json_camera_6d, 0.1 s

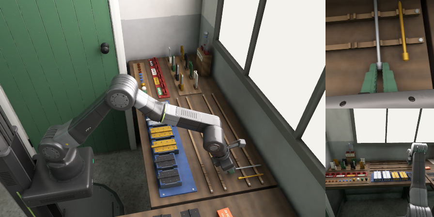R 285 255 1042, 45 63 63, 18 63 -76, 9. Base. Camera 881, -2 -77 -64
{"arm": {"position": [0.285, 0.255, 1.042], "rotation": [0.874, -0.457, -0.167, 0.183, 0.627, -0.758], "gripper": 0.009}, "base": [0.000, 0.000, 0.000]}

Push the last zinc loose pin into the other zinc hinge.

{"arm": {"position": [0.285, 0.253, 1.039], "rotation": [0.873, -0.458, -0.168, 0.182, 0.626, -0.758], "gripper": 0.000}, "base": [0.000, 0.000, 0.000]}
